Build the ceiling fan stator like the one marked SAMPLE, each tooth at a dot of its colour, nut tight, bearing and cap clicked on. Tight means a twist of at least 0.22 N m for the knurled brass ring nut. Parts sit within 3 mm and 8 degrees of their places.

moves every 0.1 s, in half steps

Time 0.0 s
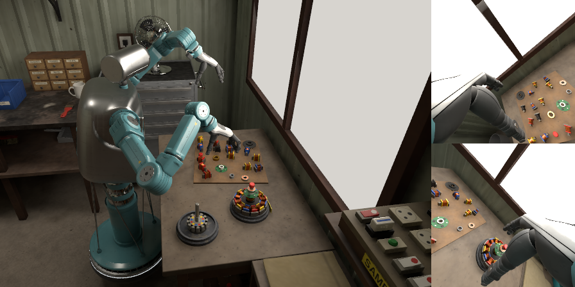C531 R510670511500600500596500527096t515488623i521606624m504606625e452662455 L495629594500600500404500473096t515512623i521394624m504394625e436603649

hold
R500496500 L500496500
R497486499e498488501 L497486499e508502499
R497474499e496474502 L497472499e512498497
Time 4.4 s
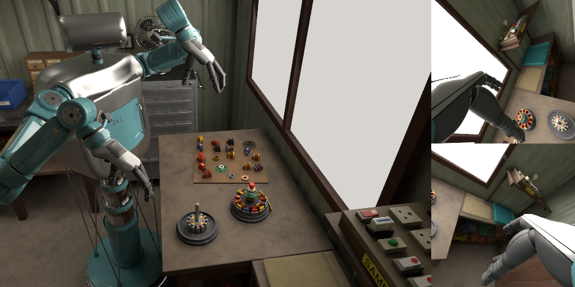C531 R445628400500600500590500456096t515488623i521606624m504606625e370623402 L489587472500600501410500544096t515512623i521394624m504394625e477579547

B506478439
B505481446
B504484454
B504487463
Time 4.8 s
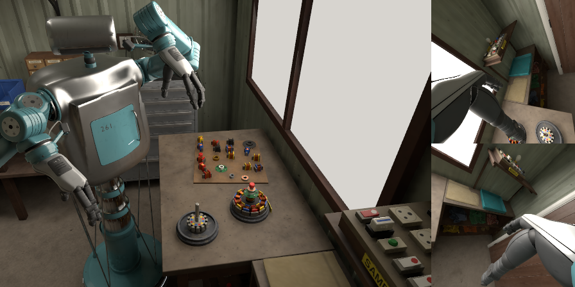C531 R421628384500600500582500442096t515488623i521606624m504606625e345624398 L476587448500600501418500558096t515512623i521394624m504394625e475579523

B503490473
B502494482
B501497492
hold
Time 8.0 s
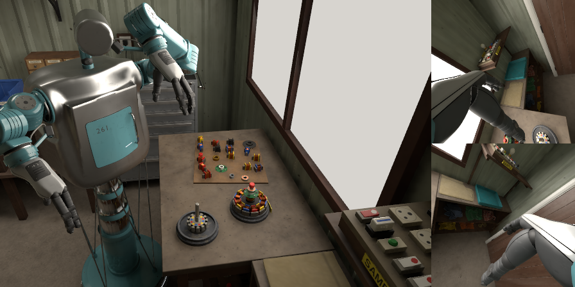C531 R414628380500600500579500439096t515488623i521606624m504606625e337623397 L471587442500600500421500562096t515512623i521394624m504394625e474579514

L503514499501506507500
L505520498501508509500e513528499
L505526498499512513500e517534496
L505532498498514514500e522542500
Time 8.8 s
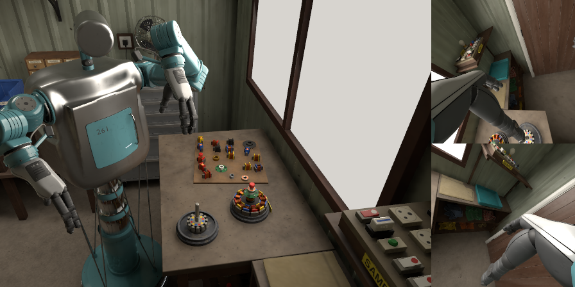C531 R414628380500600500579500439096t515488623i521606624m504606625e337624397 L474600442479598500436486575096t515512623i521394624m504394625e482596514

L522550509492518525500e523574512
L527560513489516526500e522588515
L534562516487514527500e518594520
L541566521487510527500e511598526
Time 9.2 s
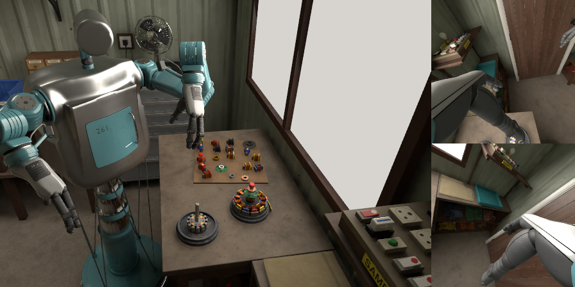C531 R414628380500600500579500439096t515488623i521606624m504606625e337624397 L479611444460592497449481584096t515512623i521394624m504394625e487614518

L546572530485508526500e506600533
L552580536483504525500e501604539
L557588545484500524500e494606547
L560596555485496522500e485606552
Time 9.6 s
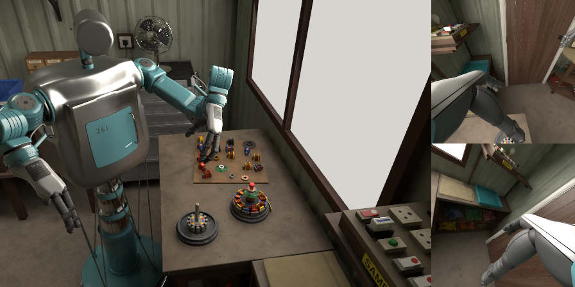C531 R414628380500600500579500439096t515488623i521606624m504606625e337624397 L489628451444582487455482588096t515512623i521394624m504394625e487636526

L561602566484490517500e478604560
L561608579486486514500e470600568
L560614592489484511500e463594575
L555618603493482508500e457586579
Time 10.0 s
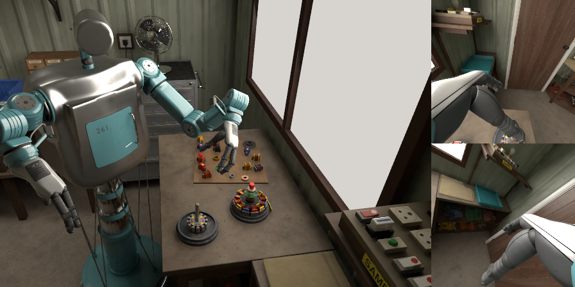C531 R414628380500600500579500439096t515488623i521606624m504606625e337623397 L502650467437573473449487585096t515512623i521394624m504394625e480658540

L550620616497478503500e450578585
L540618629503476499500e442568589
L531614640506476496500e439558592
L524606648509478493500e436548593
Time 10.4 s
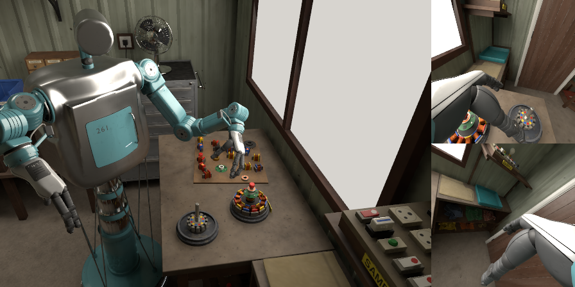C531 R414628380500600500579500439096t515488623i521606624m504606625e337623397 L511676494442572462435487575096t515512623i521394624m504394625e468673559

L516598656515478491500e436536593
L507586661519480491500e434524592
L499574662522482488500e436514588
L491560659525484486500e436506586
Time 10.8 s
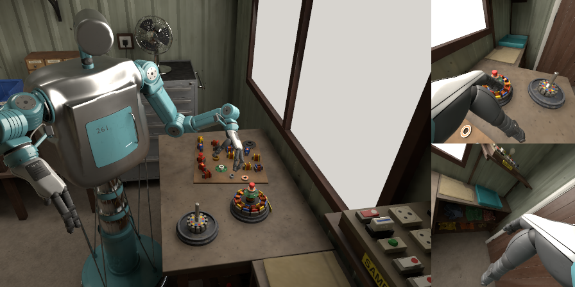C531 R414628380500600500579500439096t515488623i521606624m504606625e337623397 L514695528454581463423485562096t515512623i521394624m504394625e454679579

L486546656528488485500e441498582
L484532649529490486500
L483520642529492488500
L481510631529496488500
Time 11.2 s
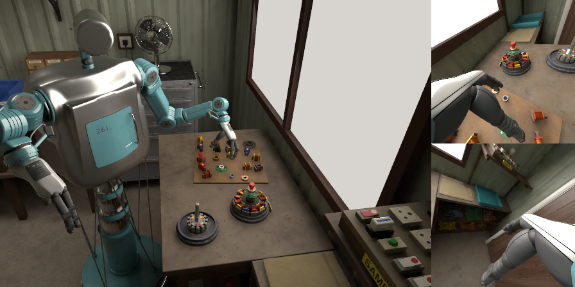C531 R414628380500600500579500439096t515488623i521606624m504606625e337623397 L511703561466591477416481551096t515512623i521394624m504394625e441678596

L479500619529498488500
L482494607528498490500
L483490595525500491500e468474547
L484486580523502492500e473472545
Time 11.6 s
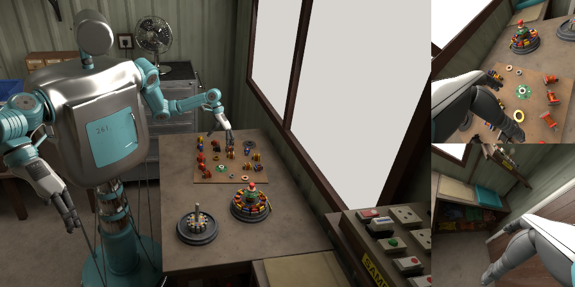C531 R414628380500600500579500439096t515488623i521606624m504606625e337623397 L507702586474596496414479546096t515512623i521394624m504394625e433673607

L488484566520502493500
L489486554517502496500
L491488542514502497500
L494490530510500497500
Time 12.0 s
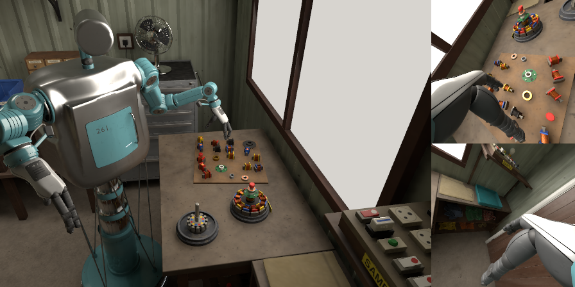C531 R414628380500600500579500439096t515488623i521606624m504606625e337624397 L505699599478597508414476545096t515512623i521394624m504394625e429668613

L498494516505500498500
L500498506
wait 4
Li501500500m501500500
Li502500500
Li502500500m502500500
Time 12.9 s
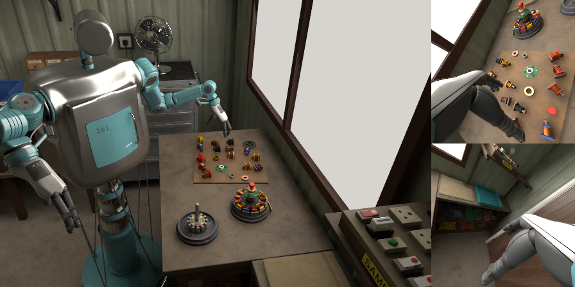C531 R414628380500600500579500439096t515488623i521606624m504606625e337624397 L505698601479597511414476544096t515512623i523395624m505394625e428668613

hold
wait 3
L499500508t500499500i501505501m500502500
L501506520502498501500t500493501i501510501m500507500
L502524538502496501500t500488501i500514501m500512500
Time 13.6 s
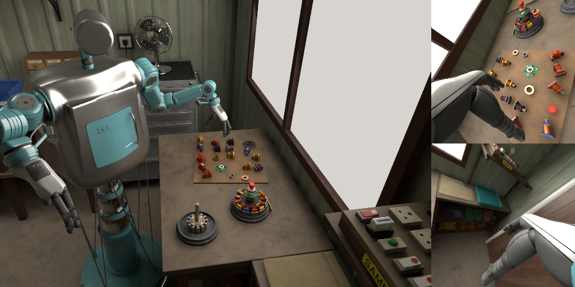C531 R414628380500600500579500439096t515488623i521606624m504606625e337624397 L505699603478597511413476544096t515510624i524400625m506397625e428668614

L502546553501494503500t500485501i500512500m500512500
L504570560501492503500t500487500i500511500m500512500
L504582558502494501500t500488500i500511500m500512500
L501568544502496501500t500487500i500511500m500512500
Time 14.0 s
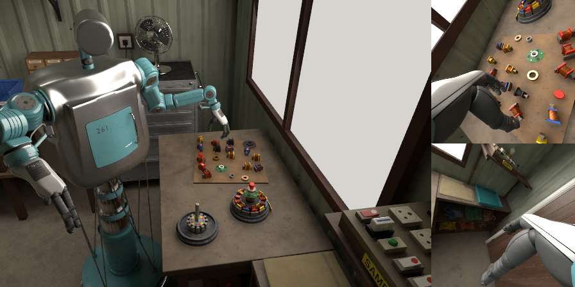C531 R414628380500600500579500439096t515488623i521606624m504606625e337624397 L505712615476597510412474539063t515493624i524416626m506413625e427668613

L500544526t500488500i500510500m500512500
L500520511501498498500i500505500m500505500
Lt500498500i500503500m500505500
L500500500t500502500m500501500
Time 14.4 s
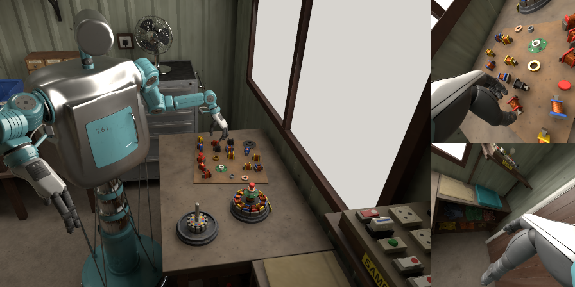C531 R414628380500600500579500439096t515488623i521606624m504606625e337624397 L505718618476597510411474538043t515482624i524425626m506423625e427668613

Lt500493499i500506499m500505499
L500504500t500498500i500501500m500502500
L501518498499500502500t500492499i500503499m500504499
L501534498t500502500i500498500m500500501
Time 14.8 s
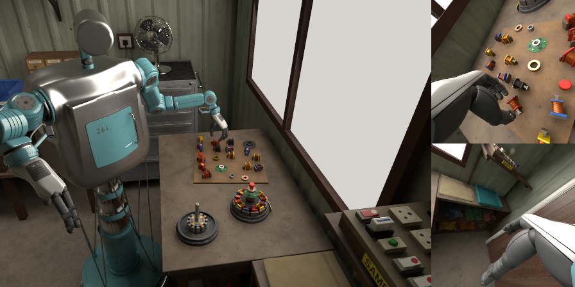C531 R414628380500600500579500439096t515488623i521606624m504606625e337624397 L505720618476597510411474538036t515478624i524428625m506427625e427669612

L501538498
L501532498
L500518500
hold
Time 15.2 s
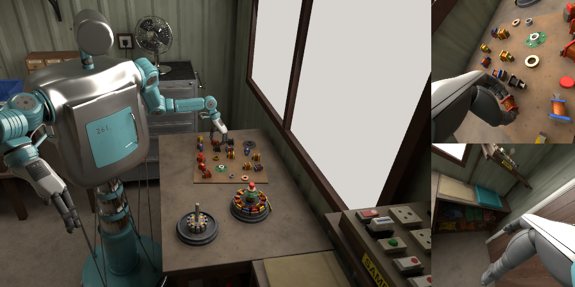C531 R414628380500600500579500439096t515488623i521606624m504606625e337624397 L505726618476596510411474538039t515480624i524427625m506426626e427670611

L500500500
hold
Lt500498500i500502500m500504499
Lt500492500i500508500m500509499
L500502500t500489500i500511500m500512499
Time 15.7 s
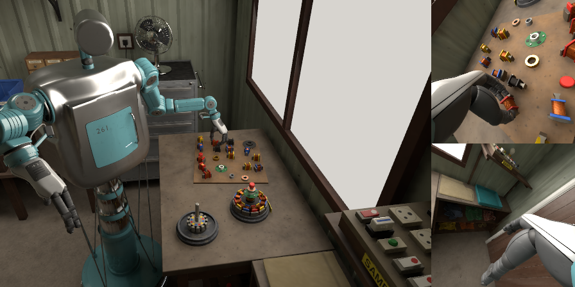C531 R414628380500600500579500439096t515488623i521606624m504606625e337624397 L505726618476596510411474538031t515477624i524431625m506431625e427670611

L500502500500498500500t500493500i500507500m500502500
Lt500495499i499500499m500500499
Lt501488497i499501499m500503498
Lt502484495i499505498m500506497
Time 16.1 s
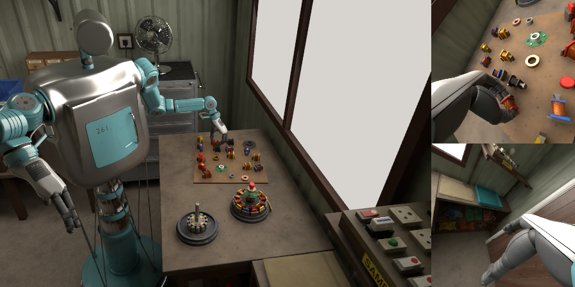C531 R414628380500600500579500439096t515488623i521606624m504606625e337624397 L505726618476596510411474537030t515476624i524431625m506432625e427670611

Lt502485496
L500500500t501484496i499508498m500508498
L502484496
L500464489500502500500
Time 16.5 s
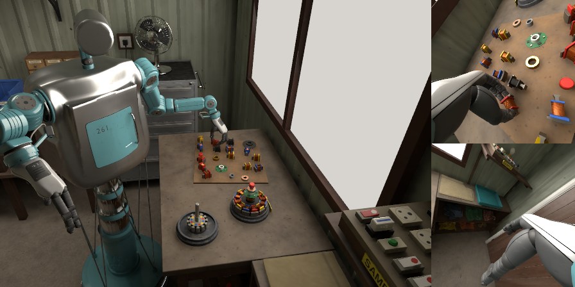C531 R414628380500600500579500439096t515488623i521606624m504606625e337624397 L505724617476596510411474537029t515476624i524432625m507432625e427670611

L498440469500506500500
L496426446500508500500
L494442415500512500500
L492468389500514500500
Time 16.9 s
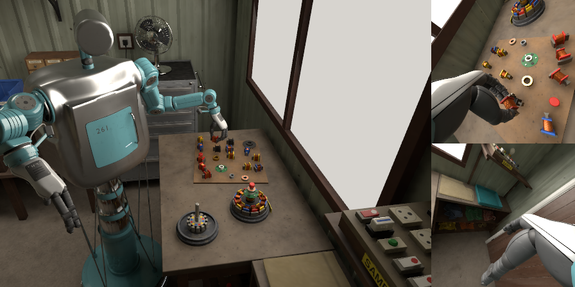C531 R414628380500600500579500439096t515488623i521606624m504606625e337624397 L504712603477597512414474544029t515476624i524432625m507432625e426669612

L492488371498516499500
L492496363498518499500
L492500361498520499500e525526460
L495500360500520500500e534528454
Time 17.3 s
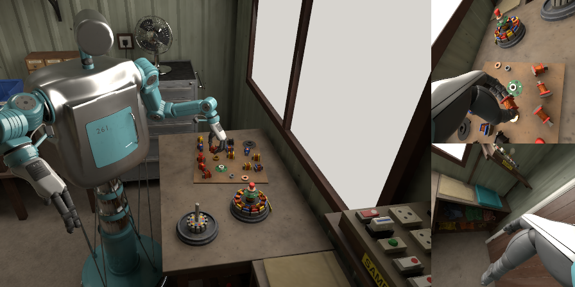C531 R414628380500600500579500439096t515488623i521606624m504606625e337624397 L503711574479597515421474555029t515476624i524432625m507432625e429674605

L499500359499518502500
L501500360497518501500
L505500362498520499500
L508500360498520499500
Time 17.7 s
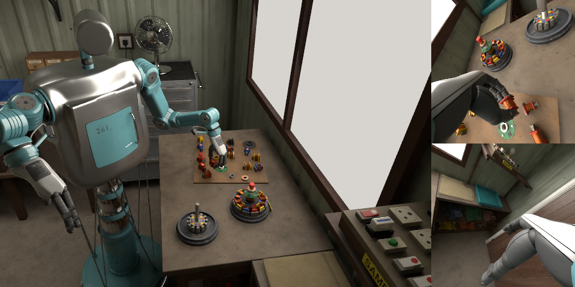C531 R414628380500600500579500439096t515488623i521606624m504606625e337624397 L503711544481597518429474566029t515476624i524432625m507432625e440679594

L512500360498518499500e555516414
L514500361498518499500e554510405
L516498362498518499500e552502405
L516498362498520499500e548494403
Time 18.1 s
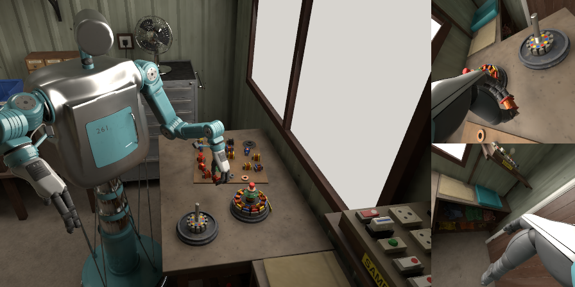C531 R414628380500600500579500439096t515488623i521606624m504606625e337623397 L507711514484597520439474575029t515476624i524432625m507432625e452681574

L512500360498520499500e545488402
L508500360498518499500e553476414
L499498359496518498500e560464427
L488498361496520500500e562454433
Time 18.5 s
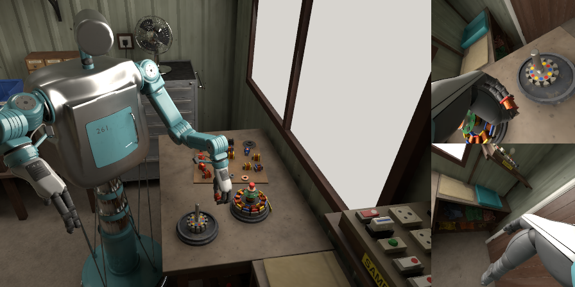C531 R414628380500600500579500439096t515488623i521606624m504606625e337623397 L508711484488597522450475583029t515476624i524432625m507432625e464676555

L470500367497518501500e555450434
L456502376498516499500e535454430
L447510396498514499500e504472432
L446518420497512501500
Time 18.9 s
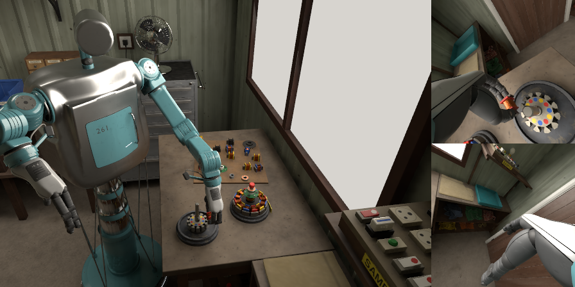C531 R414628380500600500579500439096t515488623i521606624m504606625e337623397 L499712460490597523460475588029t515476624i524432625m507432625e471666539

L457524448497508501500
L471522471
L484516487497502501500
hold
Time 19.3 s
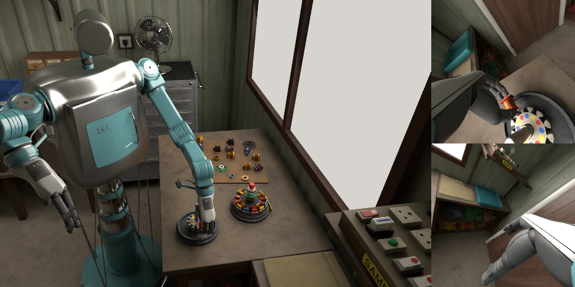C531 R414628380500600500579500439096t515488623i521606624m504606625e337624397 L493716454491597522463476590029t515476624i524432625m507432625e467666533

hold
hold
hold
L497502501501500503500
L497506501
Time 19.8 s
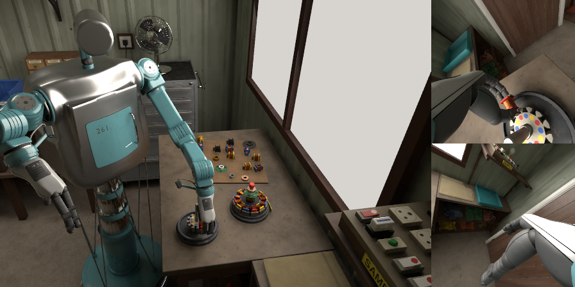C531 R414628380500600500579500439096t515488623i521606624m504606625e337624397 L493716454490597523463475590029t515476624i524432625m507432625e467666533

L500510500501500503500
L500510500
L500510500
L500512500
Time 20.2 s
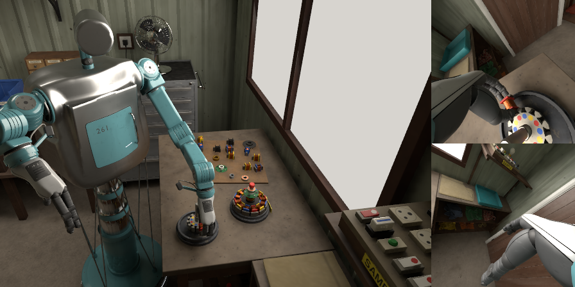C531 R414628380500600500579500439096t515488623i521606624m504606625e337624397 L493719454489597523463474590029t515476624i524432625m507432625e467666533

L500512500t502484496m499509497
L500512500
L500512500
L500510500
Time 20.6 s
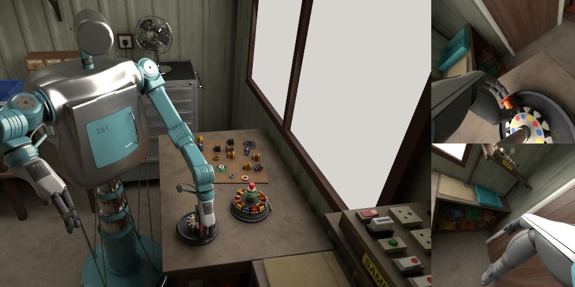C531 R414628380500600500579500439096t515488623i521606624m504606625e337624397 L493721454489597523464474590029t516476624i524432625m506432625e466666533

L500510500
L500508500
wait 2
Lt500489498i500505499m500506498
L499498502t500497500i500501500m500502500
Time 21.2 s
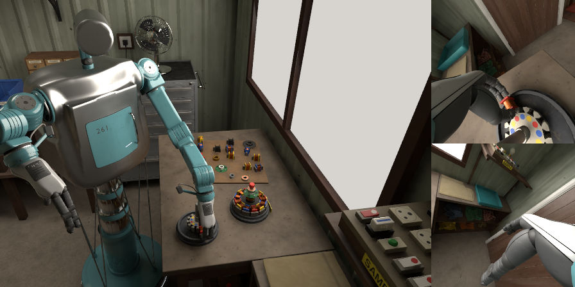C531 R414628380500600500579500439096t515488623i521606624m504606625e337624397 L493722454489597523463474590029t516476624i524432625m506432625e466666532

L499484502t500501500i500499500m500499500
L499464502t500501500i500499500m500499500
L501430503t500502500i500498500m500498500
L506404507500498500500t500502500i500498500
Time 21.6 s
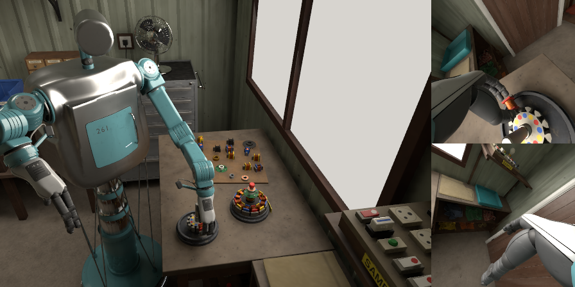C531 R414628380500600500579500439096t515488623i521606624m504606625e337624397 L493714454489597523463475590033t516478624i524430625m506430626e468666533

L512406522500494500500i500497500m500496500e530484517
L522426541500490500500t500502500e543482537
L534458566502486501500e547490560
L544484587502482501500e534502575
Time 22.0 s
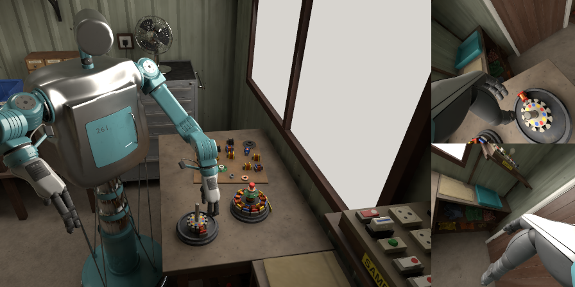C531 R414628380500600500579500439096t515488623i521606624m504606625e337623397 L498698463488597522457475587038t516480624i524427625m506427626e476663541

L552498606502476501500
L560500618500472500500
L564504624502472501500t499500500
L566506624502472501500
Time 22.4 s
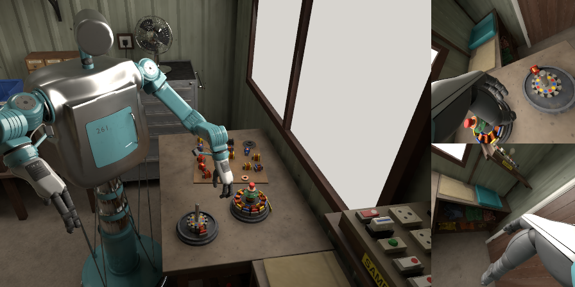C531 R414628380500600500579500439096t515488623i521606624m504606625e337623397 L510698487484597519441475577039t516480624i524427625m506426626e479665561

L563514625502472501500
L563520625500472500500
L563524625500472500500
L563524625502470501500
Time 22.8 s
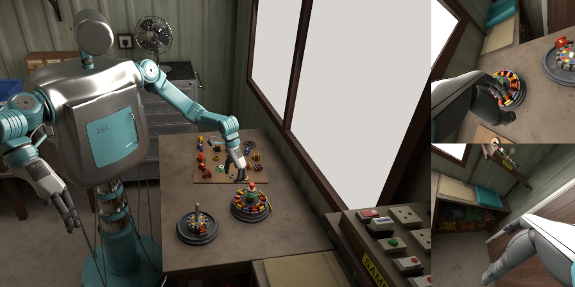C531 R414628380500600500579500439096t515488623i521606624m504606625e337623397 L523702514480597515427475563039t515480624i524427625m506426626e477664582

L563526625503470499500
L564526624503472499500
L565526626500472500500
L565524626500472500500
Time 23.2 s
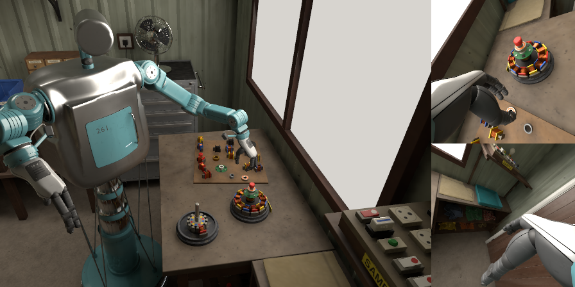C531 R414628380500600500579500439096t515488623i521606624m504606625e337623397 L537707541477597511415474546039t515480624i524427625m506426626e475660596

L563524625503472499500
L562526623503472499500
L561526620501472498500
L557526614501474498500
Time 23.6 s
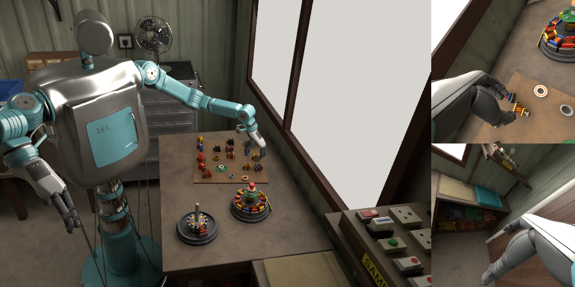C531 R414628380500600500579500439096t515488623i521606624m504606625e337623397 L550713567475597507407474527039t515480624i524427625m506426626e475655602

L547524595503478499500
L539520574502482501500
L525514549500488500500
L516510530501494498500
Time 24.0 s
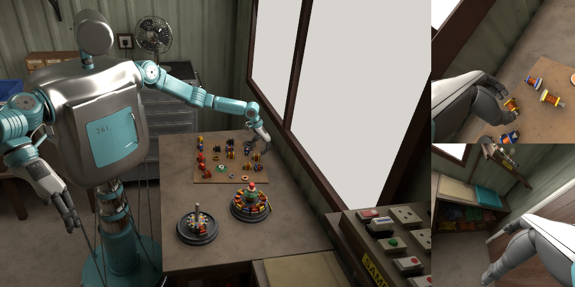C531 R414628380500600500579500439096t515488623i521606624m504606625e337623397 L559717584474596503405473514039t515480624i524427625m506426626e478653600

hold
L503502503
hold
hold
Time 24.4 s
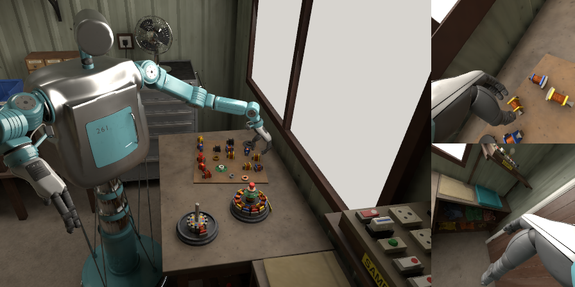C531 R414628380500600500579500439096t515488623i521606624m504606625e337623397 L560718585474597503404474513039t515480624i524427625m506426626e479653599

L499518497500498500500
L498536495
L498540495
L499532497
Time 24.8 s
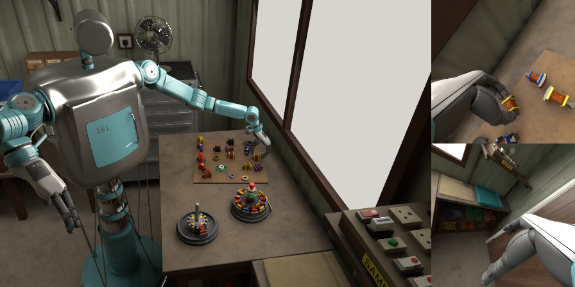C531 R414628380500600500579500439096t515488623i521606624m504606625e337623397 L559725585474597503404474512039t515480624i524427625m506426626e479655596

L500518500
hold
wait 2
Lt500494500i500506500m501506500
L500502500t500488500i500511500m501512500
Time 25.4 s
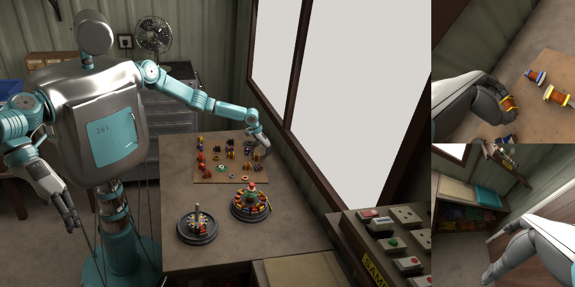C531 R414628380500600500579500439096t515488623i521606624m504606625e337623397 L559726585474597503404474512036t515479624i524428625m506428626e480655595

Lt500497500i500501500m500502499
Lt501493498i499501499m499502498
Lt502486496i499503498m499504497
Lt502484496i499506498m500506498
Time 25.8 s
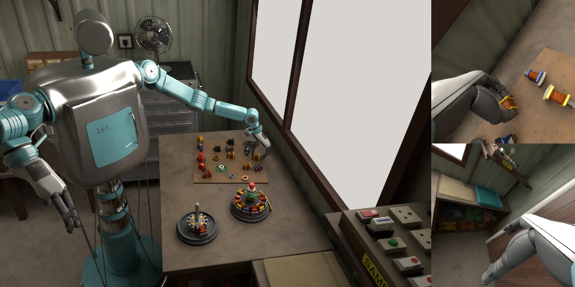C531 R414628380500600500579500439096t515488623i521606624m504606625e337623397 L559726585474597503404474512030t515476624i524431625m506431625e480655595

Li499508498m500508497
L500500500m500508498
L499492497500502500500
L496482494500504500500t501485496
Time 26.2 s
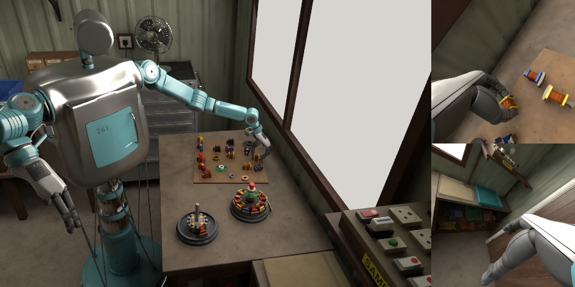C531 R414628380500600500579500439096t515488623i521606624m504606625e337623397 L559725584474597503404474513029t515475624i524431625m506431625e479655596

L488462478500510500500
L474446457500520500500
L458440433500530500500
L443446412500540500500
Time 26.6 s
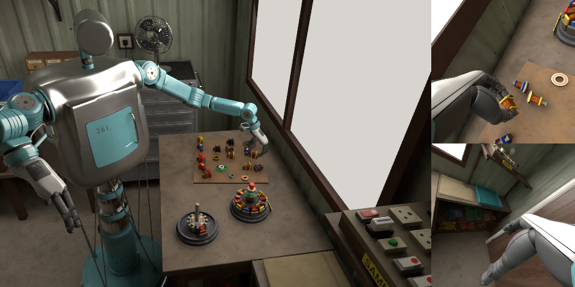C531 R414628380500600500579500439096t515488623i521606624m504606625e337623397 L552714574476597508408474529029t515475624i524431625m506431625e476654602

L432464397500548500500
L423480386499554502500
L417492382497556501500
L413498384497556501500
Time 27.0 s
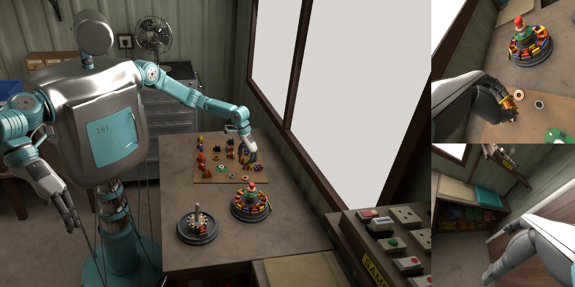C531 R414628380500600500579500439096t515488623i521606624m504606625e337623397 L536710550481597517426475562029t515475624i524431625m506431625e473656604

L407502390499556502500
L403500393499556502500
L399500398497554501500
L395500403497554501500t499486497
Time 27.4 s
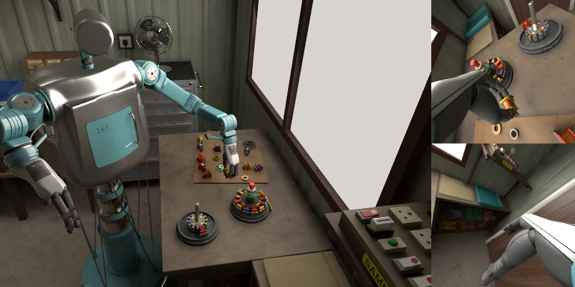C531 R414628380500600500579500439096t515488623i521606624m504606625e337623397 L515710528489597523457475587028t515475624i524431625m506431625e472660599

L390500410500554500500
L389498413498552499500
L388500415497552501500
L389500413499552502500
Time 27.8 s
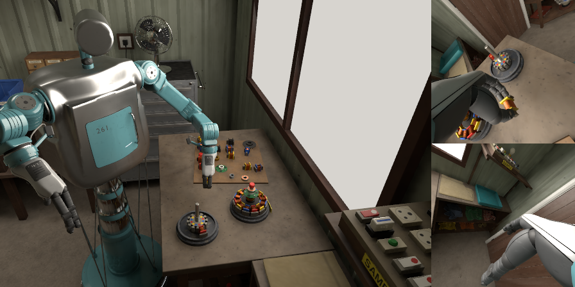C531 R414628380500600500579500439096t515488623i521606624m504606625e337623397 L492710510499597525493475597028t514475624i524432625m506431625e471666590

L393500407499552502500
L403500400499554502500
L423500388499554502500
L447500377499552502500t501485496
